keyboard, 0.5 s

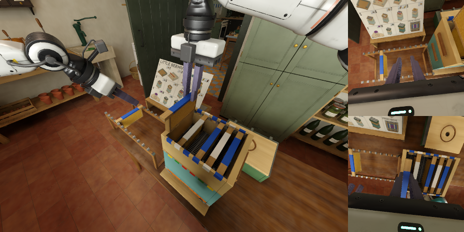R 55 224 333, 0 100 1, 77 1 -64, 19. L -171 285 386, 37 82 44, 77 -1 -64, 28. Base. Camera 650, 0 69 72, 100 0 0

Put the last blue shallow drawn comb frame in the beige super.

R> d67 f14 s36 x19 L> a73 f80 w60
